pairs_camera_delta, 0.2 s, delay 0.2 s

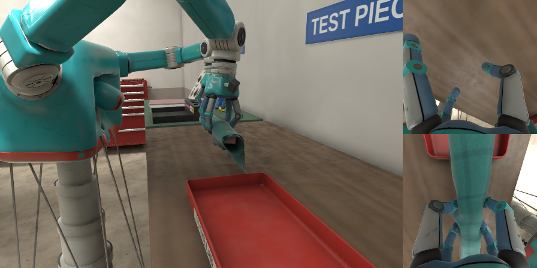R 41 -16 689, -9 97 21, -83 -19 53, 44, tips 0 -28 123, 28 0 123, 0 29 123, -29 0 123. L 45 -103 1066, 2 97 23, 100 -4 8, 60, tips 0 37 123, 96 0 109, 0 -37 123, -96 0 108. Base. Camera 267, -3 -97 -23

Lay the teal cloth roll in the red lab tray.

R: position x=-4 y=+20 z=-97 rotation rx=-1.6 ry=-1.6 rz=+7.6 grip=-15 thumb thumb_x=+0 thumb_y=+32 thumb_z=-18 index index_x=-42 index_y=+0 index_z=-29 middle middle_x=+0 middle_y=-42 middle_z=-29 ring ring_x=+41 ring_y=+0 ring_z=-27 | L: position x=-1 y=+0 z=+0 rotation rx=+0.0 ry=+0.0 rz=-0.1 thumb thumb_x=+0 thumb_y=+0 thumb_z=+0 index index_x=+0 index_y=+0 index_z=+0 middle middle_x=+0 middle_y=+0 middle_z=+1 ring ring_x=+0 ring_y=+0 ring_z=+0 | base forward=+0 left=+0 turn_left=+0.0
